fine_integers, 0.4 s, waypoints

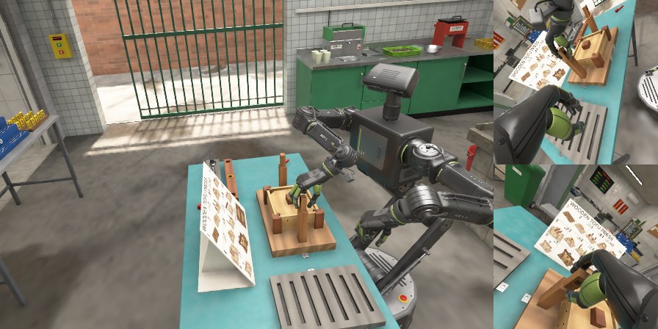R 497 138 199, 21 -5 -98, 94 -27 22, 32, tips 15 23 124, 24 71 126, 6 70 125, -10 41 65, -21 40 58. L 403 381 195, 1 0 -100, -50 87 0, 19, tips 15 -30 125, 24 -64 126, 6 -64 125, -10 -41 66, -22 -39 59. Base. Camera 997 945 903, -30 -82 -49, -92 38 -6
49677,13759,19901,23690,17846,2074,3248,1457,2293,12449,2387,7061,12596,608,7021,12522,-966,4067,6510,-2148,3953,5828,40253,38106,19543,-8069,30293,-52,1908,1474,-2965,12462,2409,-6356,12577,605,-6389,12536,-975,-4063,6630,-2154,-3911,5941,0,0,0

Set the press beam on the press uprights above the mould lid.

49702,13735,21816,23692,17701,2037,3437,1457,1999,12449,2387,7353,12498,607,7323,12520,-970,4067,6541,-2123,3960,5844,40252,38131,19536,-8068,30292,-65,1930,1494,-2905,12460,2410,-6351,12578,627,-6448,12542,-975,-4062,6636,-2108,-3899,5894,7,-7,1
